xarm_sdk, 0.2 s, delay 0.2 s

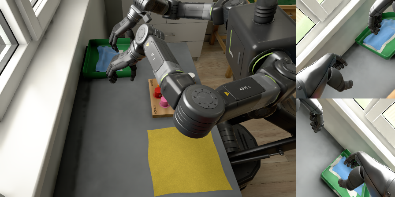R 574 -143 143, 0 0 -100, 95 30 0, 50, tips 15 14 124, 21 79 125, 4 79 125, -13 80 122, -28 81 109. L 561 59 143, 0 0 -100, -99 17 0, 50, tips 15 -14 124, 21 -79 125, 4 -79 125, -12 -80 122, -28 -81 109. Base. Camera 476 671 687, -1 -67 -74, -100 1 0
right.set_servo_cartesian([573.9, -143.3, 142.8, 179.9, 0.2, 107.4])
right.set_gripper_position(442)
right.move_thumb(14.9, 14.1, 124.0)
right.move_index(21.0, 78.8, 125.0)
right.move_middle(4.0, 79.1, 125.2)
right.move_ring(-12.8, 79.6, 121.8)
right.move_little(-27.9, 81.4, 109.0)
left.set_servo_cartesian([561.2, 59.4, 143.1, -179.9, -0.2, -99.8])
left.set_gripper_position(442)
left.move_thumb(15.0, -14.3, 124.3)
left.move_index(20.9, -79.4, 125.2)
left.move_middle(3.7, -79.0, 124.9)
left.move_ring(-12.5, -79.5, 121.7)
left.move_little(-27.6, -81.5, 109.0)
base.move(0.0, 0.0, 0.0)

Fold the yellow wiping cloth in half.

right.set_servo_cartesian([553.6, -45.0, 142.4, 180.1, 0.2, 106.9])
right.move_thumb(15.0, 14.7, 124.0)
right.move_index(21.0, 78.5, 125.0)
right.move_middle(4.0, 78.7, 125.2)
right.move_ring(-12.8, 79.5, 121.9)
right.move_little(-27.8, 80.7, 109.0)
left.set_servo_cartesian([541.2, 158.7, 142.0, -179.9, -0.2, -99.3])
left.set_gripper_position(443)
left.move_thumb(15.0, -15.1, 124.3)
left.move_index(20.9, -79.2, 125.2)
left.move_middle(3.7, -78.6, 124.9)
left.move_ring(-12.4, -79.0, 121.7)
left.move_little(-27.6, -81.6, 109.0)
base.move(0.0, -0.1, 0.0)
